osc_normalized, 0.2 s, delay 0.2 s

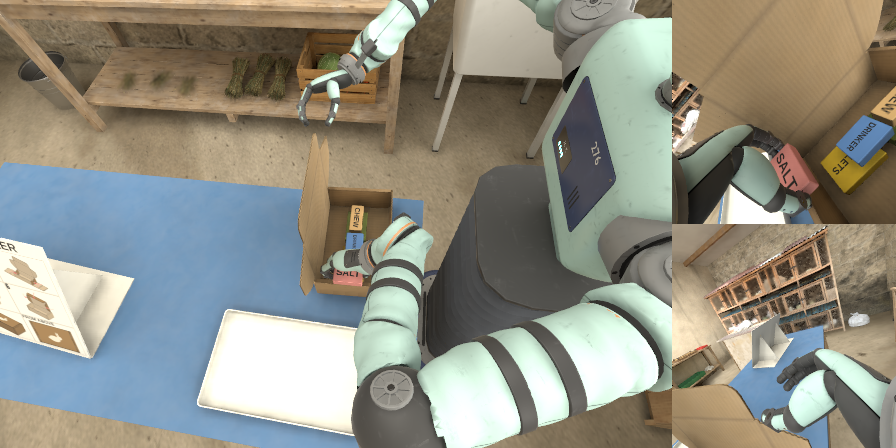R 512 -154 1065, 5 91 -41, 100 -7 -3, 35, tips 12 15 105, 18 63 105, 3 63 106. L 417 111 906, 0 0 -100, -100 -3 0, 56, tips 13 -7 105, 18 -75 105, 3 -76 105. Base. Camera 357 384 1616, 13 -47 -87, -99 -14 -7

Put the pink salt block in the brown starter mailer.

[0.000, 0.000, 0.000, 0.000, 0.000, 0.000, 0.13, 0.000, 0.000, 0.000, 0.000, 0.000, 0.000, 0.000, 0.000, 0.000, 0.001, -0.036, -0.153, -0.001, -0.002, 0.007, -0.01, 0.000, 0.000, 0.000, 0.000, 0.000, 0.000, 0.000, 0.000, 0.000, 0.000, 0.000, 0.000]
